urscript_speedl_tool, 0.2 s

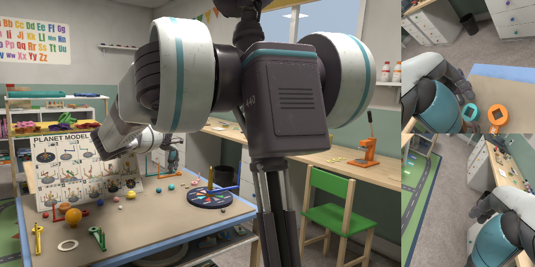R 278 185 1580, 0 100 0, -29 -1 96, 119, tips 21 -14 152, 30 130 154, 6 130 155. L -139 502 1500, 1 100 -1, -15 -1 -99, 39, tips 21 -28 153, 34 -87 155, 9 -88 154. Camera 536, 1 20 98, 100 -3 0

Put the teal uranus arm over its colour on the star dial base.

speedl(in_tool([0.000, 0.000, 0.000, 0.00, 0.00, 0.00]), a=5) # right
rq_move(0) # right
set_thumb([0.000, 0.000, 0.000]) # right
set_index([0.000, 0.000, 0.000]) # right
set_middle([0.000, 0.000, 0.000]) # right
speedl(in_tool([0.000, -0.002, 0.022, 0.00, 0.00, 0.00]), a=5) # left
rq_move(172) # left
set_thumb([0.000, 0.000, 0.000]) # left
set_index([0.000, 0.000, 0.000]) # left
set_middle([0.000, 0.000, 0.000]) # left
